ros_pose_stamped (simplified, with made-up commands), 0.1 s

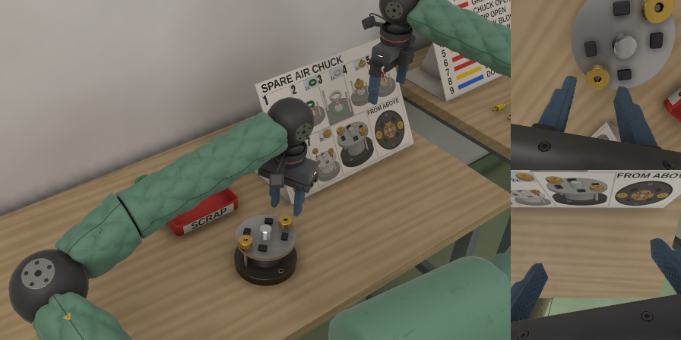R 532 -680 245, 0 0 -100, 0 -100 0, 110. L 518 -298 147, 0 1 -100, 98 19 0, 42. Camera -40 418 986, 52 -57 -64, -75 -67 -1
right_pose: {position: {x: 0.5316, y: -0.6805, z: 0.2446}, orientation: {x: -1.000, y: 0.000, z: 0.001, w: 0.001}}
right_gripper: {position: 0.1100}
left_pose: {position: {x: 0.5182, y: -0.2982, z: 0.1469}, orientation: {x: -0.635, y: -0.773, z: -0.003, w: 0.001}}
left_gripper: {position: 0.0416}

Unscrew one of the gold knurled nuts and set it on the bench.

right_pose: {position: {x: 0.5316, y: -0.6805, z: 0.2448}, orientation: {x: -1.000, y: 0.000, z: 0.001, w: 0.000}}
left_pose: {position: {x: 0.5180, y: -0.2991, z: 0.1444}, orientation: {x: -0.645, y: -0.764, z: 0.001, w: 0.002}}
